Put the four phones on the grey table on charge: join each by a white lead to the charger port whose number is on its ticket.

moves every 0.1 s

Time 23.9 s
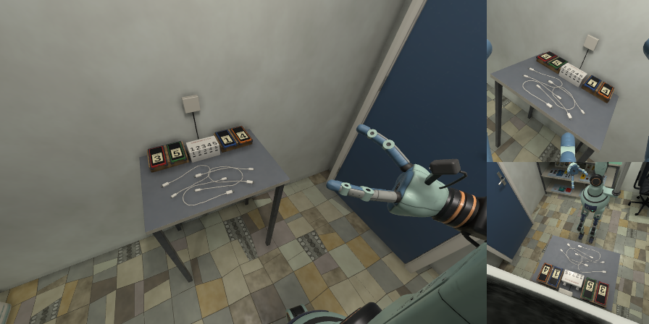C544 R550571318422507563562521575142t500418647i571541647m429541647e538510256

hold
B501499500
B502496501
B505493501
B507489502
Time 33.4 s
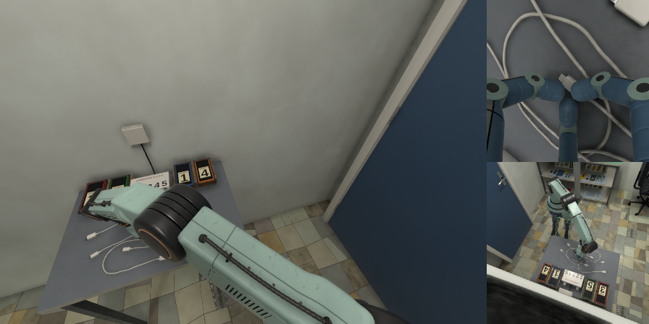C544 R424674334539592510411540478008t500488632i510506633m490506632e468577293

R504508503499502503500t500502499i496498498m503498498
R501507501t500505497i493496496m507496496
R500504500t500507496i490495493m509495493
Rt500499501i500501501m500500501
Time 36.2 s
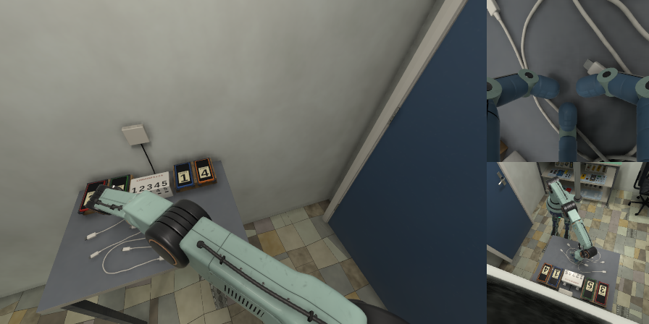C544 R425675342549587512416550480017t500484633i515507633m485508633e466592295

R501501489498498509500t500503498i494498497m505497497
R501500485497497512500t500507495i491496494m510494493
R501500484496497512500t500501500i501502501m501500500
R501500488497497510500t500499502m498501502
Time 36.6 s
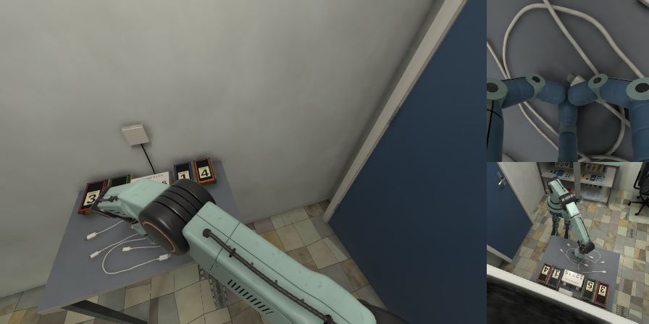C544 R425676336535593510410536475002t500490630i508504629m493504629e470575295

R501503494m495503503
R500504498t500498501i502501502
R500504500
hold
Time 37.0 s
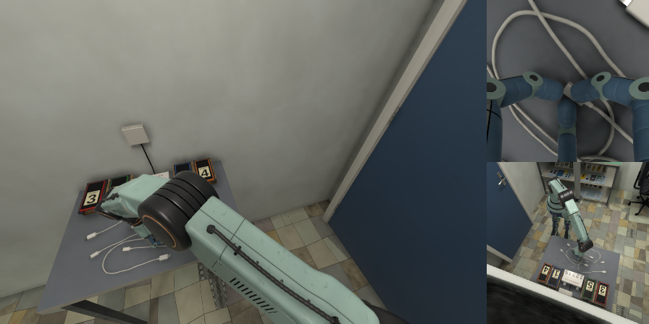C544 R425677335530595509409531473009t500486633i511505631m489505631e471571294

Ri502502503m499502502
Ri503502503m498503502
Rt500495500i508505504m494506503
R499502500i509506504m493507503
R498500500i510507504m492507503
R498500500500500500500i509507504m497502501
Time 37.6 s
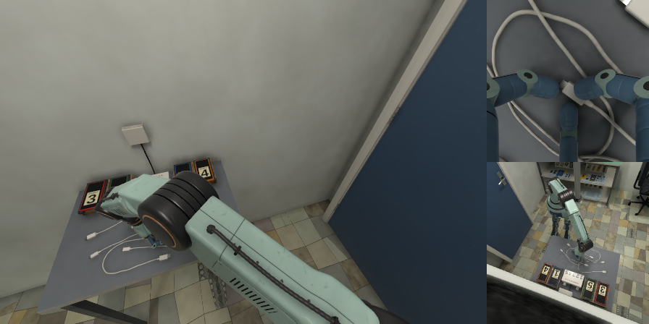C544 R425676335530595509409531473021t500482633i515507632m483511634e471572294

Ri507506503m500499499
R499501505i501502501
R499501510i499500500
R499501513i496500500
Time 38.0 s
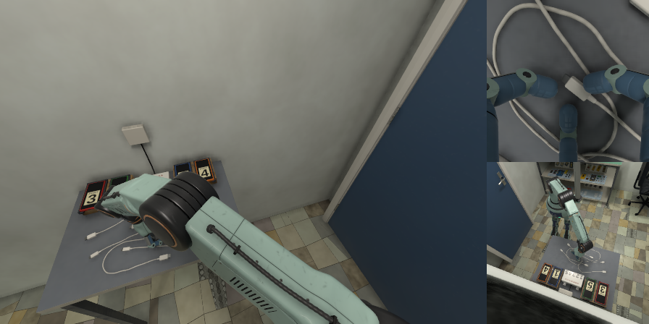C544 R424676337530595509409531473026t500481633i522511634m483510633e471573295

R499501515i495499499m501499500
R499501515500500500500i495499499
R499501512500500499500t500499500m499500500
R499499506502500495500i497500499m499500500
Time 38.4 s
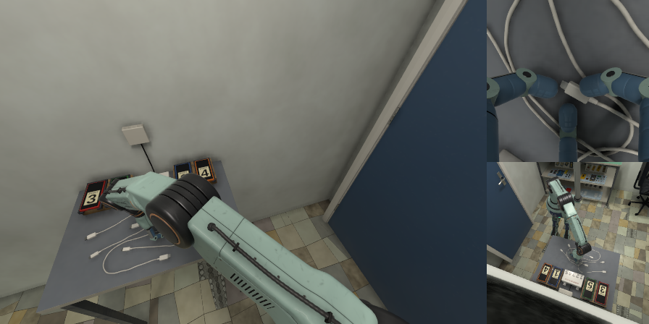C544 R424676342530595509409531473023t500481633i517510633m483510633e471577298

R498498500504500491500i498500499
R497498497505500487500i499500499
R497499497505500485500i501500500
R498499498503500489500
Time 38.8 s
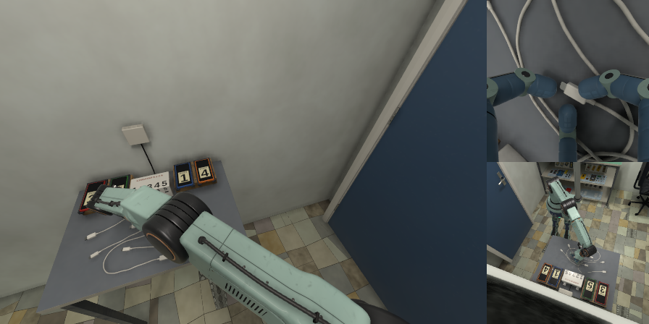C544 R424675342546588514416548475023t500480633i516510632m483510633e466590294

R500500499
hold
hold
hold
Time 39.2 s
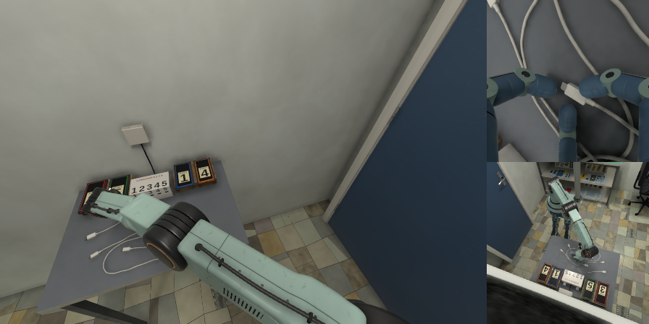C544 R424675342549586515418552475024t500480633i517510633m483510633e465594294

R499501500498494506500i499499499m501500499
R500500501496489511500t500501500i499499500m501500500
R501498501495488513500
R501500501494488512500
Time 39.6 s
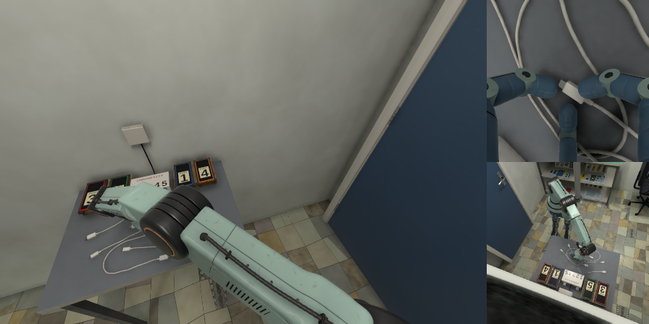C544 R423676342536592516416539463022t500481633i516510633m483510633e469580295

R500502501496492507500
R499503500
R499502500500500501500
R500501500t500505500i496497500m504497500
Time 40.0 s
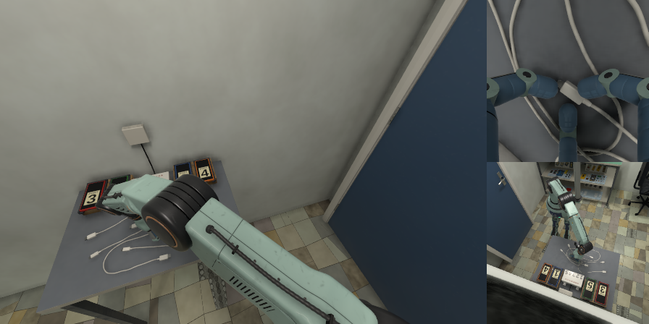C544 R423677342529594515417533455022t500481633i516509633m483510633e471575296

hold
R500501500i496497500m504497500
Rt500504500i495498500m505497500
Rt500504500i498499500m505498500
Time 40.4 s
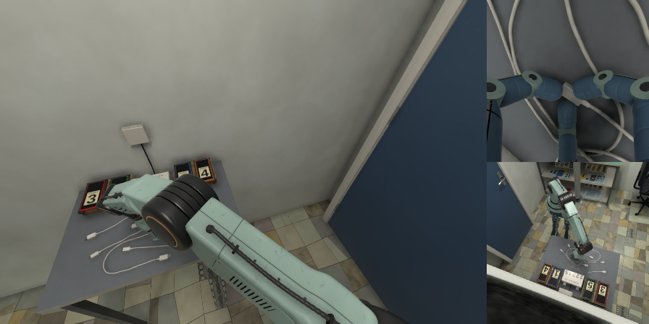C544 R423677342529595515417533456012t500486633i513506633m487507633e471575296

R500499500t500504500i499501499m501500499
R500497500t500504500
R500494500t500505500i499501499
R500491500t500505500
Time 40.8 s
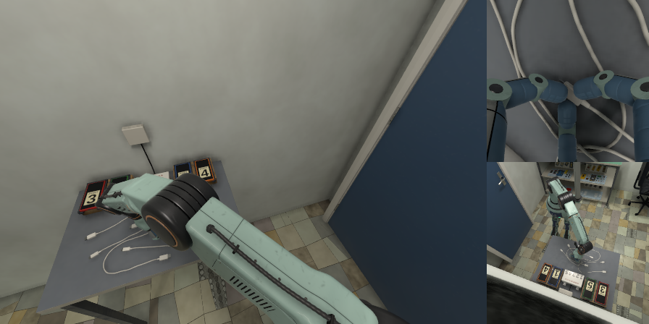C544 R423675342529595516417533456009t500492633i513507633m487507633e471574296

R500491500t500501500m502500499
R500492500t500500498i496498497m504498497
R500495500t500501497i493496495m507497496
Rt500503497i492495494m508496495
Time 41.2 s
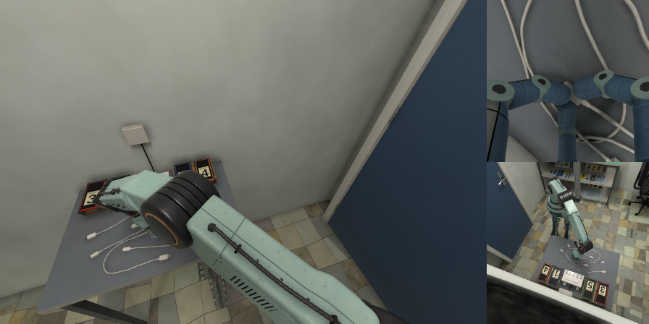C544 R423672342529595515417533456007t500494631i513506633m487506632e472572295

hold
hold
hold
hold
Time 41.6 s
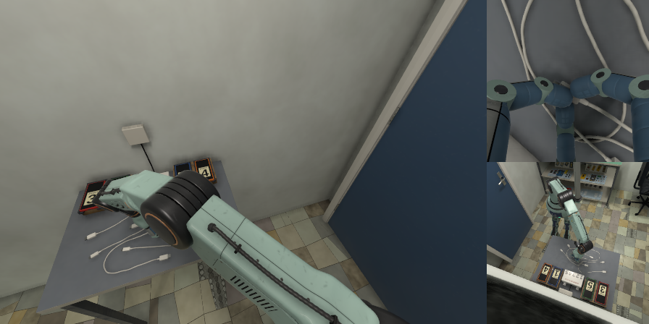C544 R423672342529595515417533456005t500496629i513504632m487504632e472572295

hold
R503498503500499500500
R508495506500498500500
R515494512500495500500
R521494518500493500500
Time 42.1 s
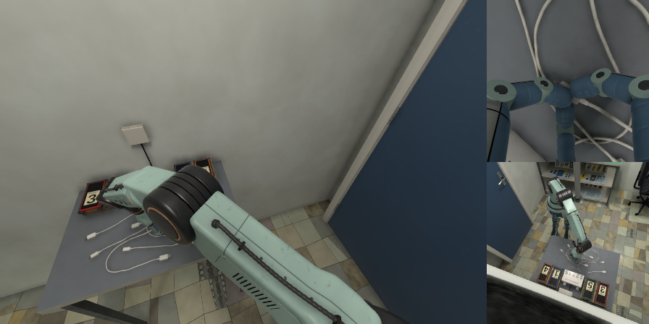C544 R427671345528595517418533452005t500496629i513504632m487504632e474569297

R525496523500491500500
R528498526500490500500
R530500526500490500500
R530500526500490500500
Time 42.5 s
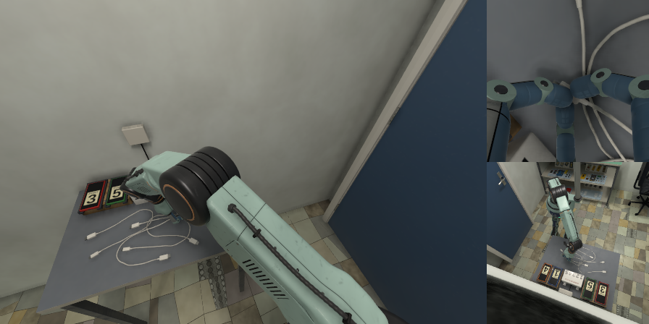C544 R439670356525595520426532441005t500496629i513504632m487504632e481562301

R528503525500491500500
R525507523500492500500
R519513517500493500500
R514517512500495499500
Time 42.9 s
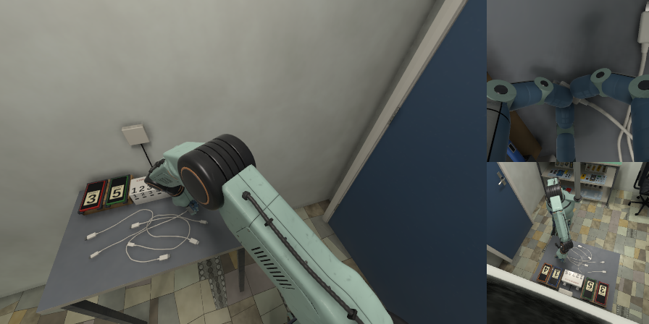C544 R449673365522595523434532432005t500496629i513504632m487504632e487560306

R508515506
R503510502501499500500
Rt500496501i495500497m505500497
Rt500489503i500503499m500503499
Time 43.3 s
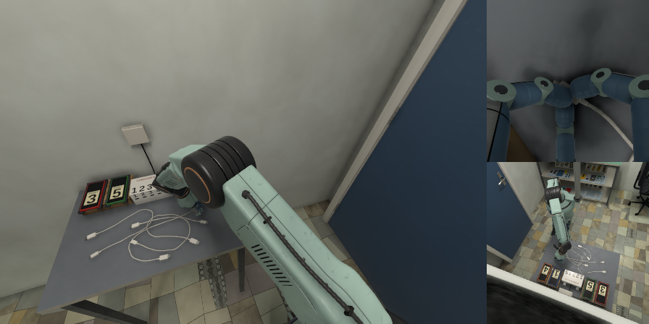C544 R452677367522594524436533431005t500495630i513504632m487504632e487563308

Rt500485503i504506501m496506501
R499498500t500488502m495506501
R499497500503499497500i504505501
R500496500507498494500i502502500
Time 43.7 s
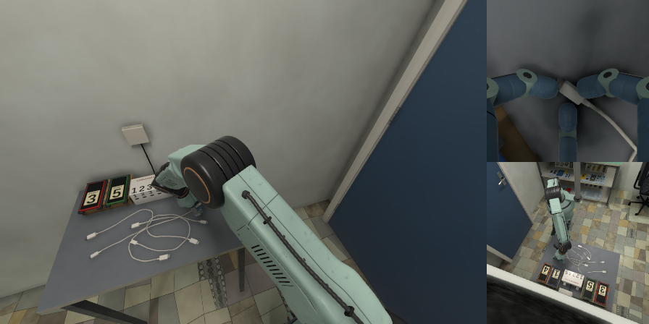C544 R451677367524594526437535431022t500481633i517509633m483510633e486562307

R500497499510497491500
R500498500511496490500
R500499500508497494500
hold
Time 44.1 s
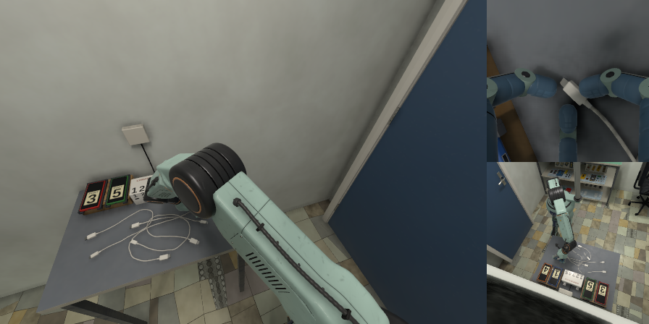C544 R452675367533586539445551434024t500480633i517510632m482510633e483564304

hold
hold
hold
hold
R499500499500503500500
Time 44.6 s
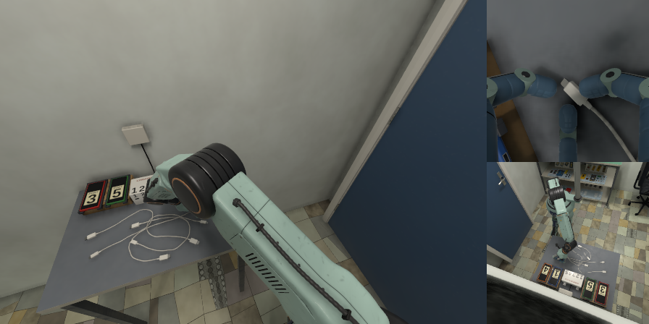C544 R452675367533586540444551435024t500480633i517510632m482510633e483564304

R498501497500506500500
R499502498
R500503499
R500502500
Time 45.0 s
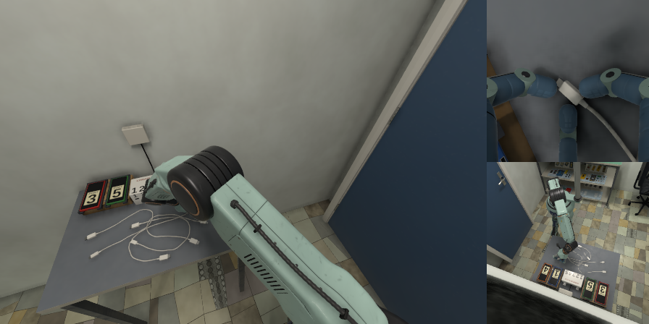C544 R451676366535586538442551437024t500480633i517510632m482510633e482565304

R500501500
R500501500
hold
hold
R500501500
R500502500
Rm501500500
Ri500501501
hold
hold
R500500501m500501501
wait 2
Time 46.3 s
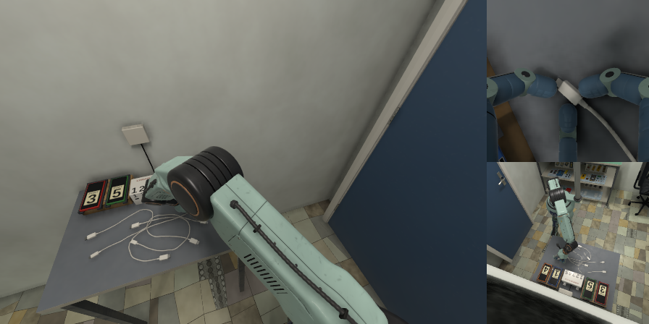C544 R451676367535586538441551437023t500480633i517510632m483510633e481566304

R500502501t500505500i496498501m504498500
Ri496498500
Rt500505500i496498500m504497500
Rt500504500i495498500m504498500
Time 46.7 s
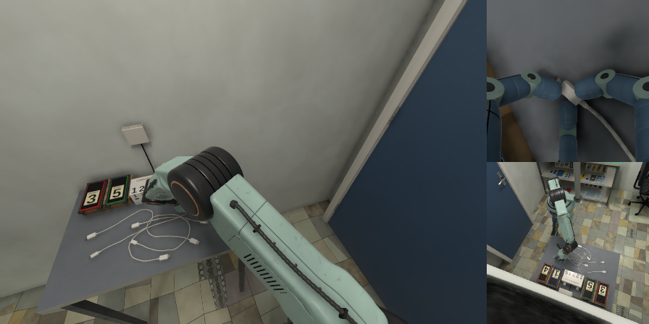C544 R451677367535586538441551437014t500485633i514507632m487507632e481566304

Rt500504500m504498500
Rt500504500i500501500m500501500
Rt500504500m500501500
Rt500504500
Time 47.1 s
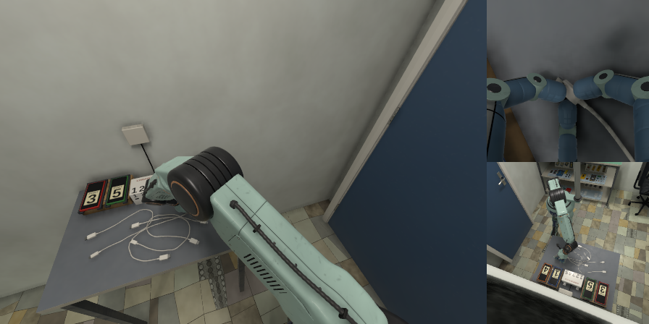C544 R451677367535586538441551437010t500490633i513507633m487507633e481566304

Rt500505500i500501500
Rt500505500
Rt500500499i498500499m502499499
Rt500501498i495498497m505497497
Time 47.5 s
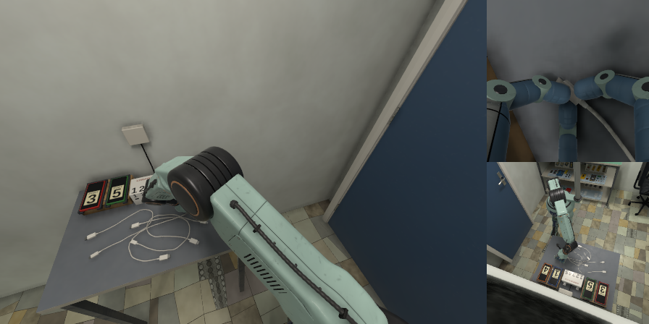C544 R451677367535586538441551437008t500493632i513507632m487507633e481566304

hold
R500499500t500502498i494497497m506497496
R500497500t500502498i493497496m507498496
R500496500t500502499m508498496
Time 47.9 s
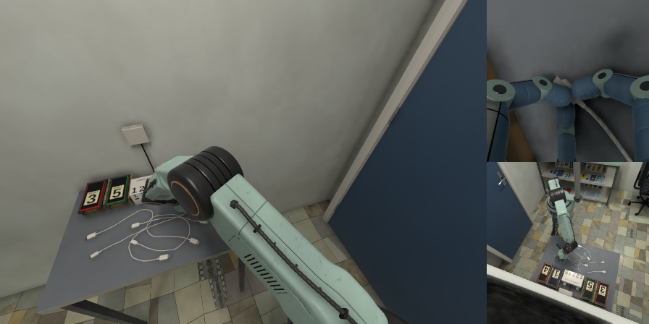C544 R451676367535586538442551437006t500495630i513505632m487505632e482566304

R500495500t500502499i492498495m509497495
R500493500i491498495
R500491500
R500490500
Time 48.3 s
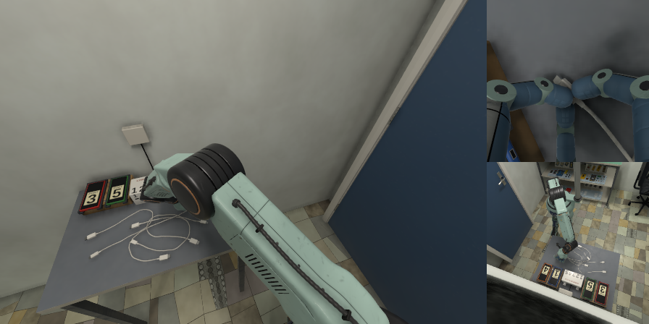C544 R451673367535586538442551437005t500496629i513505632m487504633e482564304

R500492500
R500495500
hold
hold
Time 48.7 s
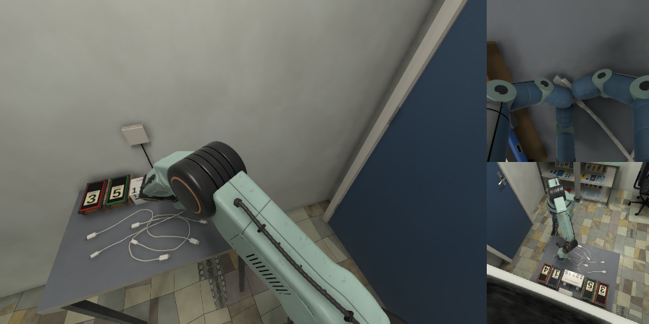C544 R451671367535586538442551437005t500496629i513505632m487504633e483562303

hold
Rm509499494
R499499500500499500500
R499498500500496500500
R497496499499490499500m510499494
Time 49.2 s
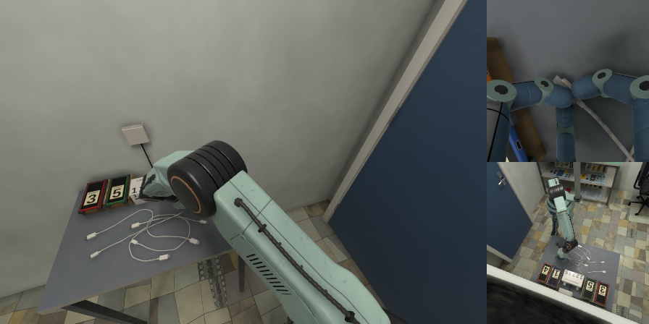C544 R451670367533586539445551435005t500496629i513505632m487504632e483561303

R496493498499483499500
R494492498499477500500
R492492499498472500500t500500501
R491493501498470499500
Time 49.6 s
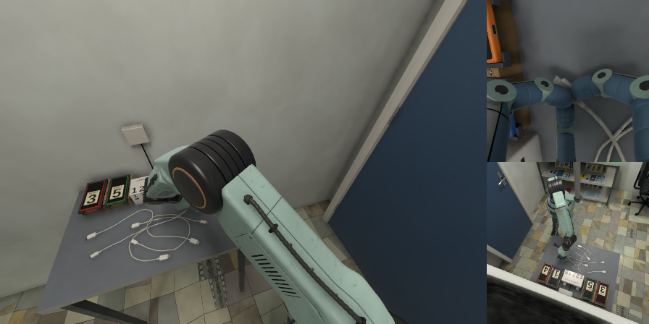C544 R447667366518586547473550418005t500496629i513505632m488504632e486554301

R490495502499469499500
R490497502499469499500
R489498503499469499500
R489499503499471499500
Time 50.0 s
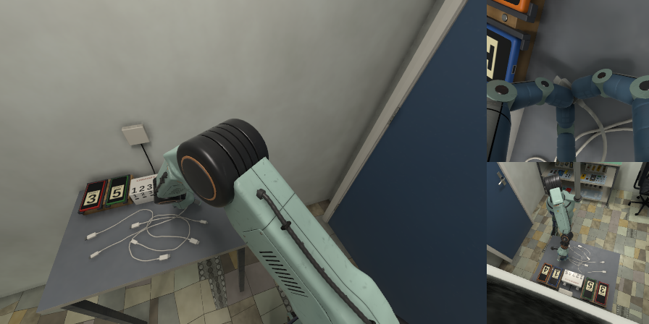C544 R442666368497587549514549414005t500497629i513505632m488505633e490549300

R491499504499475500500
R493500503499480500500
R495500502500487500500
R497500502500493500500
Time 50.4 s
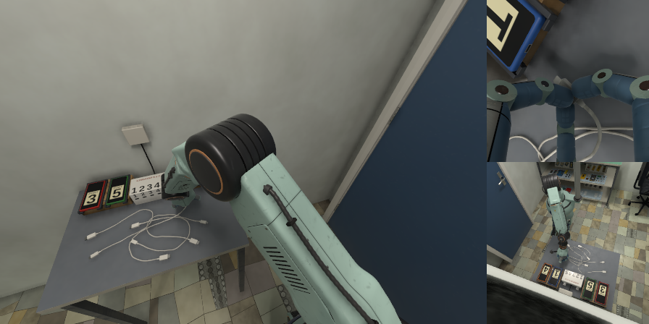C544 R439666369486587546536548420005t500497629i513505632m488504633e493548302

R499500501
hold
hold
R499500505i490498494
